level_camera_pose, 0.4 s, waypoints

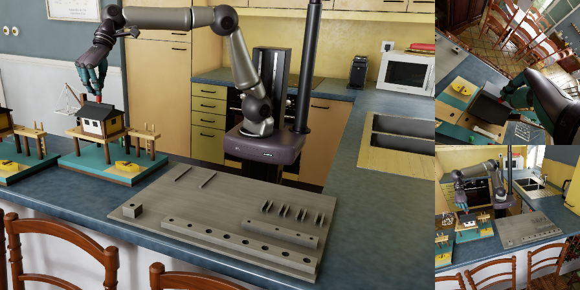R -353 242 1037, 1 100 0, -43 0 -90, 0, tips 16 44 124, 25 50 126, 6 49 126, -10 43 56, -22 41 51. Base. Camera 496, 1 36 93, 100 -3 0
R412560509501600500457500410000t500500500i500500500m500500500r500500500l500500500 B500500500

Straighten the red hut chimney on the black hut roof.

R411560510500600500457500410000t499499500i499499499m500501499l501500501
